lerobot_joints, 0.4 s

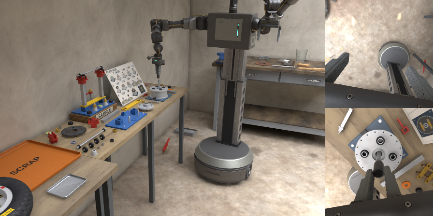R joints 84 66 -103 105 -73 -7 147, 433 -465 211, 0 0 -100, -32 -95 0, 20. L joints -27 139 39 112 -72 39 146, 449 374 541, 0 0 -100, 0 -100 0, 110. Torso joints 905. Base. Camera 2436 778 785, -80 -48 -35, -51 86 0
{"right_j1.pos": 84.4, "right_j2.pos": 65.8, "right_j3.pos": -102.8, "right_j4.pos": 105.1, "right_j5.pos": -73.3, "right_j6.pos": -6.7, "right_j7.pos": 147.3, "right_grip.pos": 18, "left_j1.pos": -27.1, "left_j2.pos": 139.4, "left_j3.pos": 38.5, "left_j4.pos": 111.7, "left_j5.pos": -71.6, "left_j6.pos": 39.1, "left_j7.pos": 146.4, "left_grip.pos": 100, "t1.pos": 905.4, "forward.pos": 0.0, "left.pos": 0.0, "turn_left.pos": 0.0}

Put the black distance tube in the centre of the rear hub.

{"right_j1.pos": 83.2, "right_j2.pos": 65.9, "right_j3.pos": -103.3, "right_j4.pos": 105.7, "right_j5.pos": -71.8, "right_j6.pos": -7.8, "right_j7.pos": 146.7, "right_grip.pos": 0, "left_j1.pos": -26.9, "left_j2.pos": 139.3, "left_j3.pos": 38.5, "left_j4.pos": 111.9, "left_j5.pos": -71.6, "left_j6.pos": 39.1, "left_j7.pos": 146.5, "left_grip.pos": 100, "t1.pos": 905.3, "forward.pos": 0.0, "left.pos": 0.0, "turn_left.pos": 0.0}
